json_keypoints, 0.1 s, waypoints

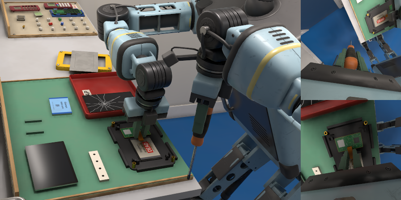R 379 -35 39, -2 -20 -98, -100 0 2, 13. L 361 220 248, 0 -1 -100, -64 -77 1, 29. Base. Camera 758 813 708, -36 -78 -52, -93 35 13
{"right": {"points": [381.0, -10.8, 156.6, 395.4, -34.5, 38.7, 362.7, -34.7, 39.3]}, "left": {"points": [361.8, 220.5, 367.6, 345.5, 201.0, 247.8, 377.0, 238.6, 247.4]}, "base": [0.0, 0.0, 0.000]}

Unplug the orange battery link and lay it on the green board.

{"right": {"points": [381.3, -20.1, 166.1, 389.1, -34.5, 46.8, 369.0, -34.7, 47.2]}, "left": {"points": [361.6, 220.4, 368.0, 354.6, 212.0, 248.1, 367.6, 227.4, 247.9]}, "base": [0.4, 0.0, -0.001]}
